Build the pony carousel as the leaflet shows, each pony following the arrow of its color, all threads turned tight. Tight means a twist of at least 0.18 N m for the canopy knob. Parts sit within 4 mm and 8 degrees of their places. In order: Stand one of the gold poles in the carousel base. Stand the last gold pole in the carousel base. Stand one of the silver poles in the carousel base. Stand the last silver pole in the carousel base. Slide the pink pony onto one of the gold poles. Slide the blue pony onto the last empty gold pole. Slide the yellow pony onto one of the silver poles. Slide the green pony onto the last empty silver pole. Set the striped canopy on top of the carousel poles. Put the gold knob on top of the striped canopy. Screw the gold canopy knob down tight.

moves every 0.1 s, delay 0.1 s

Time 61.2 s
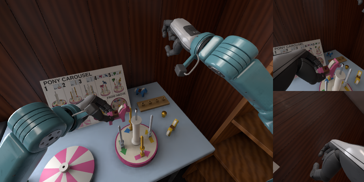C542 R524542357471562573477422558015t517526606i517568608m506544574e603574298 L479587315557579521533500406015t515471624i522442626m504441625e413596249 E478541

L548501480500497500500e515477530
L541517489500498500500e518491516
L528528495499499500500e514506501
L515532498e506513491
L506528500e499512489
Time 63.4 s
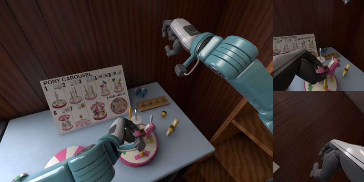C542 R524542357471562573477422558015t517526606i517568608m506544574e603574298 L499603307558578525539501408015t516472624i522442626m504441625e416595252 E478541

L500506500
L500506500
L500506500
L500506500
hold
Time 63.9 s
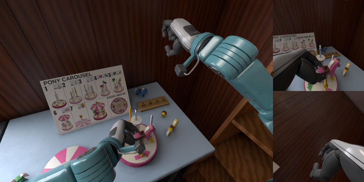C542 R524542357471562573477422558015t517526606i517568608m506544574e603574298 L499606307558578525539501408015t516472624i522442626m504441625e416596250 E478541

hold
hold
hold
hold
Li498512495
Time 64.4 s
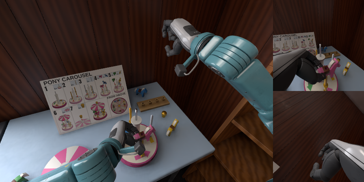C542 R524542357471562573477422558015t517526606i517568608m506544574e603574298 L499607307558578525539501408015t516472624i522442626m504441625e416597250 E478541

hold
L500504500
L501511500e498501497
L502521500e498504494
L502530500
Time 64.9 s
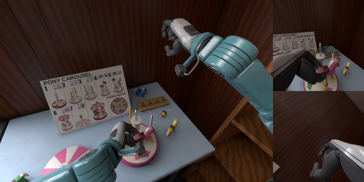C542 R524542357471562573477422558015t517526606i517568608m506544574e603574298 L500609307558578525539501408015t516472624i521442625m504442625e416597249 E478541

L502534499499500500500
L502533499
L501527500
L500519500t501483495m501505498e499503495
L500510500
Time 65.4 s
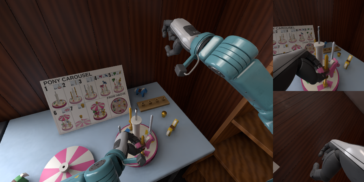C542 R524542357471562573477422558015t517526606i517568608m506544574e603574298 L501625307558578524539500408015t516472624i521442625m504442625e416602243 E478541

hold
L500500500
hold
hold
hold
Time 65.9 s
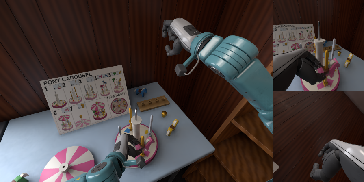C542 R524542357471562573477422558015t517526606i517568608m506544574e603574298 L500627306558578524539500408015t515472624i521442625m504441625e416602243 E478541

hold
Rt500497505i499505507m500500506
Rt500487514i500517515m499505524
Rt500475517i501530515m498530544
Rt499468511i503528508m497553542 L500500500
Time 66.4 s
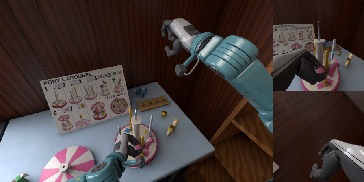C542 R524542357471562573477422558023t518522612i516575617m507544583e603574298 L500627306558578524539500408015t515472624i521442625m504441625e416602243 E478541

Rt500475503i504516502m498550524
Rt498486499m501535506
Ri502503499m501516500
hold
hold
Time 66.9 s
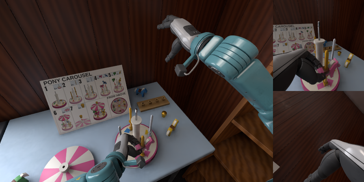C542 R524542357471562573477422558096t516488623i521603625m504604625e603574298 L501627306558578524539500408015t515472624i521442625m504441625e416602243 E478541

Rm500501500
Ri500501500
R500502501499501501500t500509501i500491501m500495500 Lt501490498i500507498m500503499
R500508504496502502500t500515501i500485501m500489500 Lt500498500i500501500m500501500
R500518507491505503500t500515501i500486501m500488500 Lt500501500i500499500m500499500
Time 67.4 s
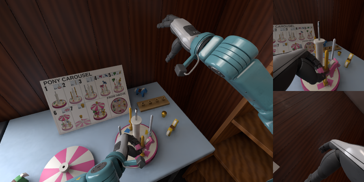C542 R524542357471562573478422558096t515490623i521603625m504605625e602574299 L500627306558578524539500408015t515472624i521442626m504441625e416602243 E478541

R500532512486508504500t500513500i500488500m500488500 Lt500501500i500499500m500498500
R499545518483511507500t500513500i500488500m500488500 Lt500501500i500498500m500498500
R499556524480513509500t500514500i500489500m500488500 Lt500502500i500498500m500497500
R499563528478514510500t500505500i500495500m500488500e479524497 L500499500t500507500i500490500m500491500
R500565530479514511500t500503500i500495500m500494500e479522496 Lt500508500i500487500m500488500
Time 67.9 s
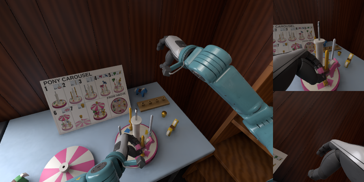C542 R524561365474576559496438578055t515513624i521581625m504585625e594583299 L500627306558578524539500408020t515474625i521439626m504438625e416602243 E478541

R500565532480514512500t500502500i500496500m500495500e478522495 L498497499t500505500
R500564533482513513500t500503500m500496500e477520496 L493491497t500501500
R499564533483513513500t500502500m500498500e476517497 L488484496
R499565534485512513500t499500500m500499500 L485479494
R500564534486511512500t500502500i500498500m500499500 L482477493
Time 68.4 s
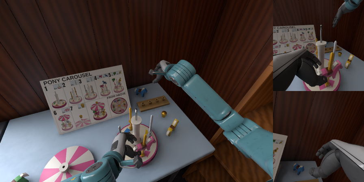C542 R524595380467587536527472592043t515517624i521575625m504576625e583594297 L498623305558578524539500408039t515481625i521426626m504427626e413601243 E478541

R500563532488510512500t500501500i501500500 L476476492t500499500
R500558528491509510500 L466480492500500501500e470486491
R500551521494507508500i500501500 L451490492501498503500e460483480
R500540515497504505500 L440500492503495506500e456481468
R500528508499502503500 L434507491504493508500e458481458
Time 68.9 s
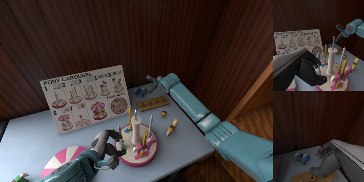C542 R523627395455586525545498589042t515518624i522575625m504575625e570598298 L482613301556579526540501408038t515480625i521426626m504427626e399594238 E478541

R501517504 L432512490505492510500e463481454
L431513489505490511500e468480454
R500501501 L432512488505489512500e474479456
R500499500 L432509486505489514500e479477458
L432507484505488515500e483476460
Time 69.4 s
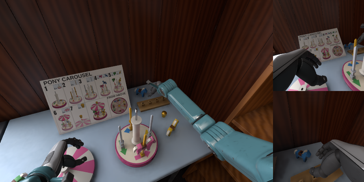C542 R523635397453585524546500589042t515518624i521575625m504575625e568599298 L446619297537584540552517416038t515480625i521426626m504427626e381584215 E478541

L433504482504487515500e486474464
L434501480503487516500e488473467
L435497478503487517500e490472470
L436493476502487517500
L437488474501487516500
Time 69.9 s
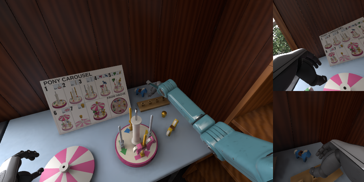C542 R523636397453585525546500589042t515518624i521575625m504575625e567599298 L409620288502586551561539431038t515480625i521426626m504426626e373570197 E478541

L438484473500487516500
L441480471500487516500
L444476469499488516500
L448472468499489514500
L453470469499490512500
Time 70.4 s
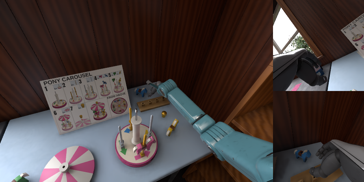C542 R523636397453585525546500589042t515518624i521575625m504575625e568599298 L376611273467581548561557445038t515480625i521426626m504426626e371552183 E478541

L462472473499492509500
L471477478499495506500
L481483485
L488490490499499501500
L495496496
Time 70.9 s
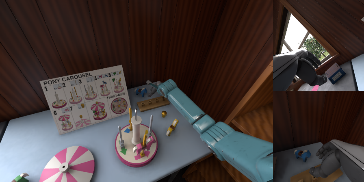C542 R523636397453585525546500589042t515518624i521575625m504575625e567599298 L357598260451576542558565451038t515480625i521426626m504426626e374532175 E478541

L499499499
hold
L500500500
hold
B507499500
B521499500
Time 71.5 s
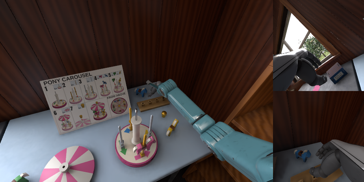C542 R523635397453585525546500589042t515518624i521575625m504575625e567599298 L356597259450576541558565451038t515480625i521426626m504426626e375530174 E478541

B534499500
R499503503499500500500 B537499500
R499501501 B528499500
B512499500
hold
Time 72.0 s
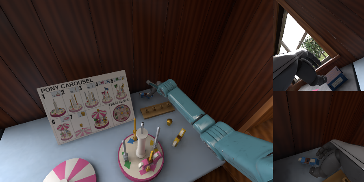C542 R523636396453585524547501589042t515518624i521575625m504575625e568599296 L356597259450577541558564451038t515480625i521426626m504426626e376530172 E478541

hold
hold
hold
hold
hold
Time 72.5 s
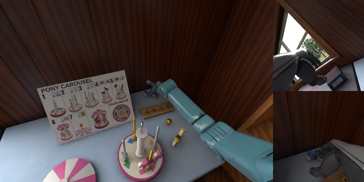C542 R523636397453585524546500589042t515518624i521575625m504575625e567599298 L356597259450576541558565451038t515480625i521426626m504426626e375530174 E478541

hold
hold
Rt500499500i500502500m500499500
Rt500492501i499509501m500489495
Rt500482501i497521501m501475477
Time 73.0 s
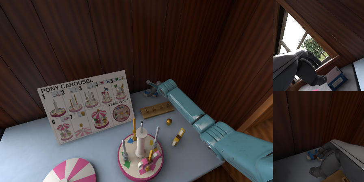C542 R523636397453585524546500589043t515518624i521577626m504574625e567599298 L356597259450576541558565451038t515480625i521426626m504426626e375530174 E478541

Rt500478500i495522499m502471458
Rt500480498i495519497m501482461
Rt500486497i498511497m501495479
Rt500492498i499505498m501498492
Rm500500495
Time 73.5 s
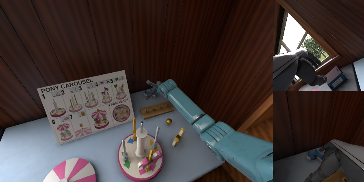C542 R523636397453585524546500589068t515491624i516604624m506544580e567599298 L356597259450576541558565451038t515480625i521426626m504426626e375530174 E478541

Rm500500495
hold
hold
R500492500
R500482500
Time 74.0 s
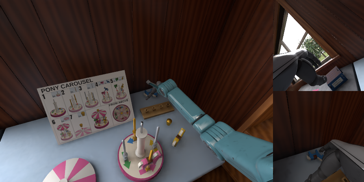C542 R523635397453585524546500589069t515488623i515601625m506543574e567599298 L356597259450576541558565451038t515480625i521426626m504426626e375530174 E478541

R500468501
R499457501
R499446501
R499440501
R500438501
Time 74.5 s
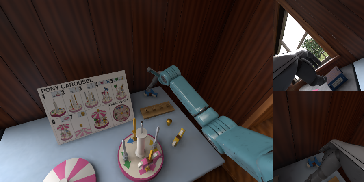C542 R523614397453585525547500588069t515488623i515601625m506543574e569595301 L356597259450576541558565451038t515480625i521426626m504426626e375530174 E478541

R500442500e501479518
R501451499e501480516
R501461498e500483512
R500472499
R500482499
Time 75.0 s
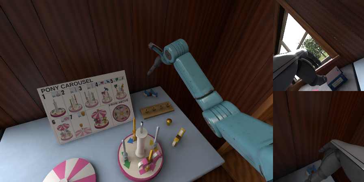C542 R523589397453585524547500588069t515488623i515601625m506543574e569586309 L356597259450576541558565451038t515480625i521426626m504426626e375530174 E478541

R500492500
hold
hold
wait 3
B499498506
B497493518
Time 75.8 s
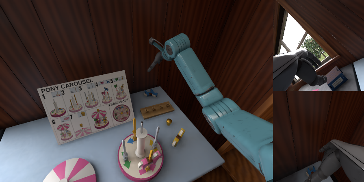C542 R523586397453585524546500589069t515488623i515601625m506543574e568584311 L356597259450576541558565451038t515480625i521426626m504426626e375530174 E478541

B496488531
B495484542
B494481552
B493477561
B493474568
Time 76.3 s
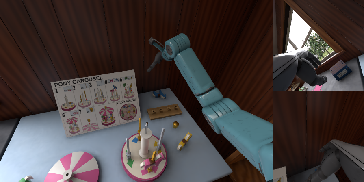C542 R523586397453585524546500589069t515488623i515601625m506543574e568584311 L356597259450576541558565451038t515480625i521426626m504426626e375530174 E478541

B492473573
B492472575
B492471576
B492472575
B493474571
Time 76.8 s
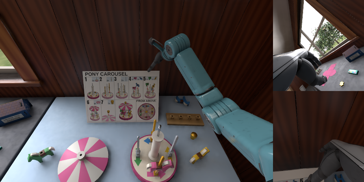C542 R523586397453585524546500589069t515488623i515601625m506543574e569584311 L356597259450576541558565451038t515480625i521426626m504426626e375530174 E478541

B493476565
B494478557
B494482548
B496486537
B497491525
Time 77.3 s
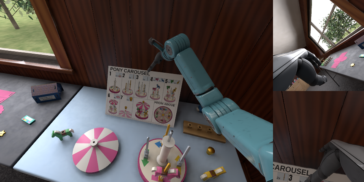C542 R523586397453585524547500589069t515488623i515601625m506543574e568584311 L356597259450576541558565451038t515480625i521426626m504426626e375530174 E478541

B498496513
hold
hold
hold
hold
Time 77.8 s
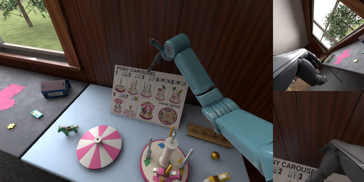C542 R523586397453585524546500589069t515488623i515601625m506543574e568584311 L356597259450576541558565451038t515480625i521426626m504426626e375530174 E478541

hold
hold
hold
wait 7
R505496496499497499500
R511491491498494497500
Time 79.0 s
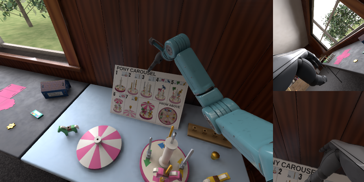C542 R523586397453585524546500589070t515488623i515602625m506543574e568584311 L356597259450576541558565451038t515480625i521426626m504426626e375530174 E478541

R521488483497488493500
R530489476497482489500
R540491469496476485500
R547494463496471482500
R552499461498467480500
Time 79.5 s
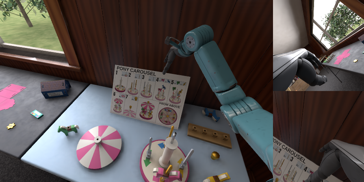C542 R538581384466594507518499598070t515488623i515602625m506543574e581580309 L356597259450576541558565451038t515480625i521426626m504426626e375530174 E478541

R555504460500465478500
R556510461503465478500
R555515463505465479500e549491456
R554521467508465480500e532508454
R553527472510467482500e519521453
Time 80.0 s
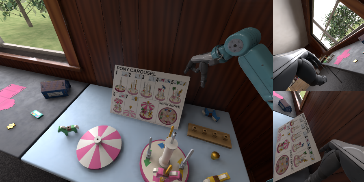C542 R567585364502600502457499590070t515488623i515602625m506543574e608574292 L356597259450576541558565451038t515480625i521426626m504426626e375530174 E478541

R551535477511470484500e510527452
R548539482511472486500e504526455
R546545489511475489500
R543551495511478491500
R539557502510481492500
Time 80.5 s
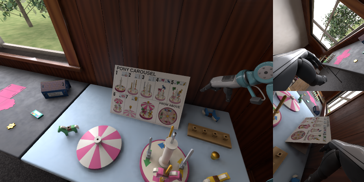C542 R593605356518594528418499558070t515488623i515602625m506543574e613587269 L356597259450576541558565451038t515480625i521426626m504426626e375531174 E478541

R535560509509484494500
R530561515507488496500
R524559519505491497500
R517551519503494497500
R512541518502497498500
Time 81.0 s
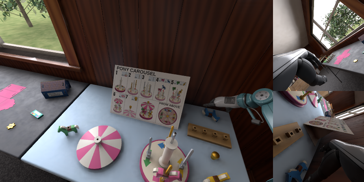C542 R609635363517588544407499537070t515488623i515602625m506543574e609593266 L356597259450576541558565451038t515480625i521426626m504426626e375531174 E478541

R507529514
R504518509
R501508505
hold
R500500500
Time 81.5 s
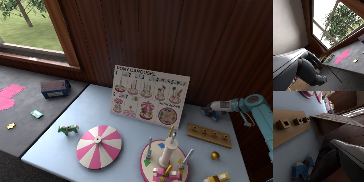C542 R611646368517587546406500535070t515488623i515602625m506543574e604594275 L356597259450576541558565451038t515480625i521426626m504426626e375531174 E478541

hold
hold
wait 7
R501507504
R502514508
R503520511
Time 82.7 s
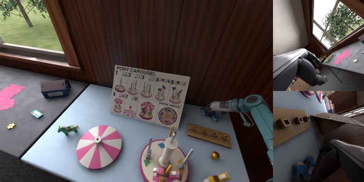C542 R612648369517587545407500535070t515488623i515603625m506543574e604594276 L356597259450576541558565451038t515480625i521426626m504426626e375531174 E478541

R504521512
R504518510
R503513507
R501507504
hold
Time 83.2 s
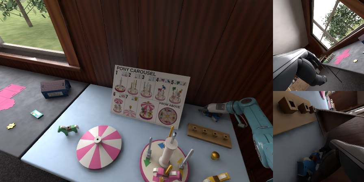C542 R613657374517587545406500535070t515488623i515603625m506543574e599591287 L356597259450576541558565451038t515480625i521426626m504426626e375531174 E478541

R500500500
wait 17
Rt500504501i500498501
Rt500510502i500494501
Rt500509501
Rt500507500i500495500
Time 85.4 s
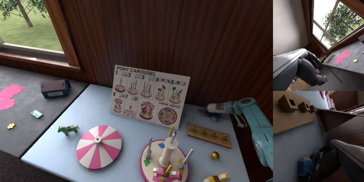C542 R613657374517587545407500536065t515492624i515601625m506543574e598591287 L356597259450576541558565451038t515480625i521426626m504426626e375531174 E478541

Rt500504500i500496500
Rt500505500i500495500
Rt500506500i500495500
Rt500505500i500496500
Rt500505500i500495500
Rt500505500i500495500
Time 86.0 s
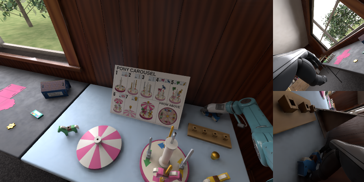C542 R613657374517587545407500536047t515505624i516590625m506543574e598591287 L356597259450576541558565451038t515480625i521426626m504426626e375531174 E478541

Rt500502500i500499500
Rt500507500i500494500m500500499
Rt500512500i500489500m500500497
Rt500514500i500486500
Rt501515500i501485500m500500497
R500493500m500500497
R500483499m500500497
R495474493497503501500m500500497
R486469485493507503500
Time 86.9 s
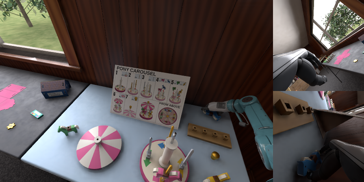C542 R613652373517588545407500536045t515506624i516589625m506543569e600591285 L356597259450576541558565451038t515480625i521426626m504426626e375531174 E478541

R477467477488512506500m500500497
R470468472484515508500
R465469470481519512500m500500497
R461471469479522515500e503504483
R458471469478525520500
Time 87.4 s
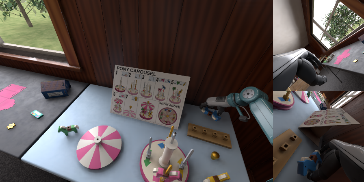C542 R599637359512598517419500559045t515506624i516588625m506543565e607593270 L356597259450576541558565451038t515480625i521426626m504426626e375531174 E478541

R456472471478527524500t500515499m500501499
R456473476479528527500
R458475481480529529500
R460476487483529531500
R461478492487529533500
